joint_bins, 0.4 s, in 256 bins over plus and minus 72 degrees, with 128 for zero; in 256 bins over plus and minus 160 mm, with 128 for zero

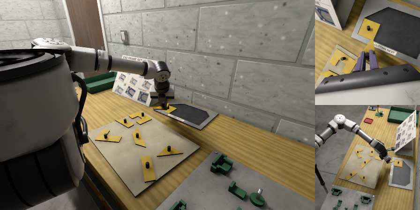R joints -74 99 106 98 110 61 -70, 786 309 94, 36 30 -88, 62 -78 -1, 12. Torso joints 681. Base. Camera 251 -205 472, 61 64 -46, 71 -70 -3

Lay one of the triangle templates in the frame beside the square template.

144 117 122 87 103 117 200 0 128 128 128 128
